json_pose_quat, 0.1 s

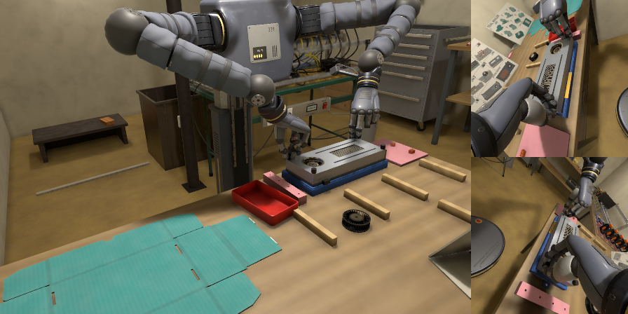R 410 -133 74, 0 0 -100, 3 100 0, 3, tips 15 36 124, 24 54 126, 5 53 125, -10 43 56, -22 42 51. L 418 123 73, 0 0 -100, -59 80 0, 4, tips 14 -36 124, 24 -55 125, 6 -55 125, -10 -42 56, -22 -42 51. Base. Camera 1061 -686 468, -78 46 -43, 53 85 -4
{"right": {"position": [0.410, -0.133, 0.074], "rotation": [0.002, -0.014, -1.000, 0.001], "gripper": 0.003, "thumb": [0.015, 0.036, 0.124], "index": [0.024, 0.054, 0.126], "middle": [0.005, 0.053, 0.125], "ring": [-0.010, 0.043, 0.056], "little": [-0.022, 0.042, 0.051]}, "left": {"position": [0.418, 0.123, 0.073], "rotation": [0.000, 0.313, -0.950, -0.002], "gripper": 0.004, "thumb": [0.014, -0.036, 0.124], "index": [0.024, -0.055, 0.125], "middle": [0.006, -0.055, 0.125], "ring": [-0.010, -0.042, 0.056], "little": [-0.022, -0.042, 0.051]}, "base": [0.000, 0.000, 0.000]}

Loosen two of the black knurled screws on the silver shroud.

{"right": {"position": [0.409, -0.132, 0.074], "rotation": [0.002, 0.126, -0.992, 0.002], "gripper": 0.000, "thumb": [0.016, 0.049, 0.120], "index": [0.022, 0.047, 0.123], "middle": [0.006, 0.050, 0.123], "ring": [-0.011, 0.043, 0.056]}, "left": {"position": [0.417, 0.123, 0.073], "rotation": [0.003, 0.442, -0.897, -0.003], "gripper": 0.000, "thumb": [0.016, -0.048, 0.120], "index": [0.022, -0.048, 0.123], "middle": [0.006, -0.050, 0.122], "ring": [-0.010, -0.043, 0.056]}}
